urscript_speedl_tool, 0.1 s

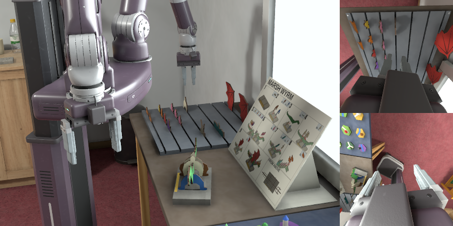R -182 431 932, 0 100 0, -85 0 -53, 94. L 58 569 1887, 1 100 0, 100 -1 0, 26. Base. Camera 719, -1 35 94, 100 4 0

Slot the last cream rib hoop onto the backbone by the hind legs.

speedl(in_tool([0.000, 0.000, 0.000, 0.00, 0.00, 0.00]), a=5) # right
rq_move(0) # right
speedl(in_tool([0.180, -0.026, 0.122, -0.02, 0.02, -0.53]), a=5) # left
rq_move(183) # left
set_base([0.000, 0.000, 0.00])
